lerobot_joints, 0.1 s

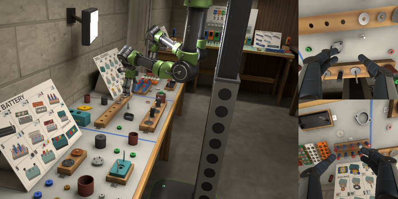R joints 24 -9 119 -37 -92 -119, 364 -420 209, 0 0 -100, 5 100 0, 60, tips 0 -39 145, 12 38 147, -12 38 147. L joints -21 -6 104 39 -89 103, 390 30 136, 1 1 -100, -18 -98 -1, 49, tips 0 33 146, 12 -33 147, -12 -33 147. Torso joints 836. Base. Camera -20 1389 648, 20 -91 -36, -97 -24 8
{"right_j1.pos": 24.3, "right_j2.pos": -9.2, "right_j3.pos": 119.0, "right_j4.pos": -36.6, "right_j5.pos": -92.0, "right_j6.pos": -118.7, "right_grip.pos": 48, "right_thumb_x.pos": 0.0, "right_thumb_y.pos": -39.3, "right_thumb_z.pos": 145.4, "right_index_x.pos": 11.5, "right_index_y.pos": 38.0, "right_index_z.pos": 146.8, "right_middle_x.pos": -11.5, "right_middle_y.pos": 38.0, "right_middle_z.pos": 146.8, "left_j1.pos": -20.9, "left_j2.pos": -6.0, "left_j3.pos": 103.8, "left_j4.pos": 38.7, "left_j5.pos": -89.1, "left_j6.pos": 102.9, "left_grip.pos": 39, "left_thumb_x.pos": 0.0, "left_thumb_y.pos": 33.4, "left_thumb_z.pos": 145.6, "left_index_x.pos": 11.5, "left_index_y.pos": -32.7, "left_index_z.pos": 147.2, "left_middle_x.pos": -11.5, "left_middle_y.pos": -32.6, "left_middle_z.pos": 146.9, "t1.pos": 836.4, "forward.pos": 0.0, "left.pos": 0.0, "turn_left.pos": 0.0}

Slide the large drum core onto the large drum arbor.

{"right_j1.pos": 24.3, "right_j2.pos": -9.2, "right_j3.pos": 119.0, "right_j4.pos": -36.6, "right_j5.pos": -92.0, "right_j6.pos": -118.7, "right_grip.pos": 48, "right_thumb_x.pos": 0.0, "right_thumb_y.pos": -38.6, "right_thumb_z.pos": 145.8, "right_index_x.pos": 11.5, "right_index_y.pos": 38.4, "right_index_z.pos": 146.8, "right_middle_x.pos": -11.5, "right_middle_y.pos": 38.4, "right_middle_z.pos": 146.8, "left_j1.pos": -21.1, "left_j2.pos": 3.2, "left_j3.pos": 93.8, "left_j4.pos": 37.1, "left_j5.pos": -82.6, "left_j6.pos": 109.4, "left_grip.pos": 39, "left_thumb_x.pos": 0.0, "left_thumb_y.pos": 33.4, "left_thumb_z.pos": 145.6, "left_index_x.pos": 11.5, "left_index_y.pos": -32.8, "left_index_z.pos": 147.1, "left_middle_x.pos": -11.5, "left_middle_y.pos": -32.7, "left_middle_z.pos": 146.8, "t1.pos": 836.4, "forward.pos": 0.1, "left.pos": -0.1, "turn_left.pos": 0.0}
